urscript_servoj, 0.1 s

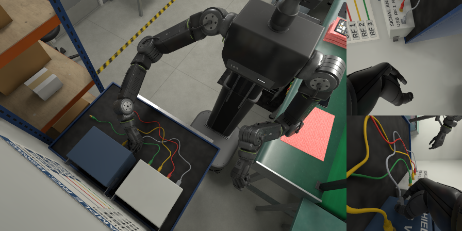R joints 32 49 -42 81 100 -42 -114, 591 -259 60, 69 6 -72, -8 100 0, 7, tips 19 26 104, 13 54 105, 6 38 52, -8 35 47, -18 35 43. L joints 0 12 -25 128 -36 -79 -22, 467 208 134, 35 74 -57, -91 42 0, 13, tips 13 -21 104, 12 -57 106, 5 -36 62, -8 -33 56, -18 -33 49. Torso joints 916. Base. Camera 713 19 958, -37 -23 -90, -56 83 3
servoj([0.5651, 0.8613, -0.7287, 1.4129, 1.7479, -0.7378, -1.9835]) # right
rq_move(233) # right
set_thumb([0.019, 0.026, 0.104]) # right
set_index([0.013, 0.054, 0.105]) # right
set_middle([0.006, 0.038, 0.052]) # right
set_ring([-0.008, 0.035, 0.047]) # right
set_little([-0.018, 0.035, 0.043]) # right
servoj([-0.0009, 0.2098, -0.4446, 2.2421, -0.6198, -1.3862, -0.3860]) # left
rq_move(215) # left
set_thumb([0.013, -0.021, 0.104]) # left
set_index([0.012, -0.057, 0.106]) # left
set_middle([0.005, -0.036, 0.062]) # left
set_ring([-0.008, -0.033, 0.056]) # left
set_little([-0.018, -0.033, 0.049]) # left
set_torso([0.916])
set_base([0.000, 0.000, 0.0000])

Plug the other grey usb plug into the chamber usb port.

servoj([0.5602, 0.9369, -0.7608, 1.5414, 1.6552, -0.6906, -1.7644]) # right
rq_move(219) # right
set_thumb([0.018, 0.022, 0.104]) # right
set_index([0.013, 0.058, 0.105]) # right
set_middle([0.006, 0.037, 0.054]) # right
set_ring([-0.009, 0.035, 0.047]) # right
set_little([-0.018, 0.035, 0.044]) # right
servoj([-0.0045, 0.2105, -0.4458, 2.2476, -0.6221, -1.3875, -0.3860]) # left
set_index([0.012, -0.057, 0.105]) # left
